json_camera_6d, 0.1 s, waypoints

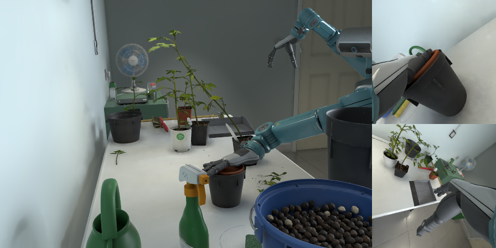R 434 -266 1525, 4 97 24, -77 -13 63, 96, tips 15 -12 123, 21 106 124, 4 106 125. L 110 191 1003, -33 94 -1, 72 26 64, 28, tips 56 -105 72, 27 -143 97, 4 -154 102. Camera 484, -4 -97 -24
{"right": {"position": [0.434, -0.266, 1.525], "rotation": [-0.641, 0.208, -0.739, -0.767, -0.129, 0.629], "gripper": 0.096, "thumb": [0.015, -0.012, 0.123], "index": [0.021, 0.106, 0.124], "middle": [0.004, 0.106, 0.125]}, "left": {"position": [0.110, 0.191, 1.003], "rotation": [-0.607, -0.200, 0.769, 0.723, 0.262, 0.639], "gripper": 0.028, "thumb": [0.056, -0.105, 0.072], "index": [0.027, -0.143, 0.097], "middle": [0.004, -0.154, 0.102]}}

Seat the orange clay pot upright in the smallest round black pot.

{"right": {"position": [0.431, -0.265, 1.524], "rotation": [-0.641, 0.211, -0.738, -0.767, -0.128, 0.629], "gripper": 0.096, "thumb": [0.015, -0.012, 0.123], "index": [0.021, 0.106, 0.124], "middle": [0.004, 0.106, 0.125]}, "left": {"position": [0.113, 0.209, 1.007], "rotation": [-0.607, -0.177, 0.775, 0.724, 0.278, 0.631], "gripper": 0.030, "thumb": [0.057, -0.102, 0.076], "index": [0.027, -0.143, 0.097], "middle": [0.004, -0.154, 0.102]}}
